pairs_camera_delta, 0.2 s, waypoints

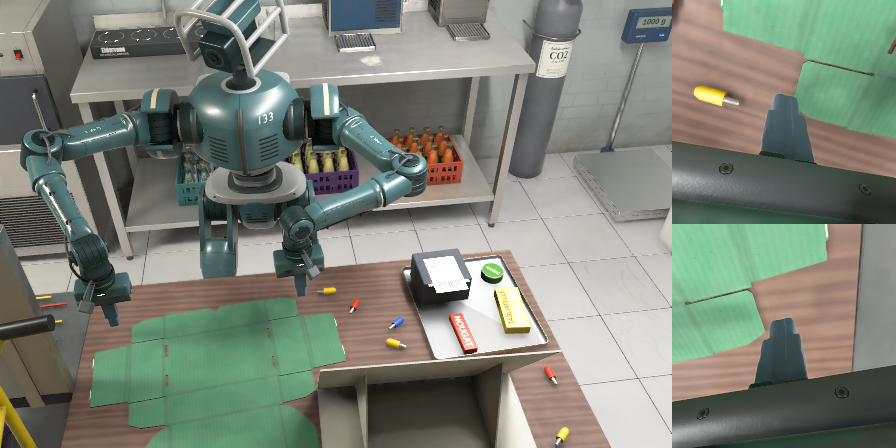R -504 217 1418, 1 77 64, -98 14 -15, 0. L -84 158 1494, 1 76 64, -98 14 -15, 0. Base. Camera 1132, 0 -77 -64

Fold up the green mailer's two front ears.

R: position x=+5 y=+19 z=+9 grip=+1 | L: position x=+5 y=+19 z=+9 rotation rx=+0.0 ry=+0.1 rz=+0.0 grip=+1 | base forward=+0 left=+0 turn_left=+0.0
